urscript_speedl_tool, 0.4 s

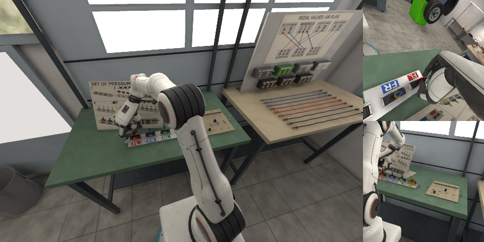R -277 574 484, 0 100 0, -63 0 -78, 6, tips 25 47 155, 25 87 156, 9 62 105, -14 57 94, -30 56 85. Base. Camera 1492, 0 70 72, 100 0 0

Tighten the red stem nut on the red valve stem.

speedl(in_tool([-0.002, -0.001, 0.000, 0.00, 0.00, -0.12]), a=5)
rq_move(254)
set_thumb([0.000, 0.016, 0.000])
set_index([0.003, -0.017, 0.001])
set_middle([0.000, 0.000, 0.000])
set_ring([0.000, 0.000, 0.000])
set_little([0.000, 0.000, 0.000])
set_base([0.000, 0.000, 0.000])
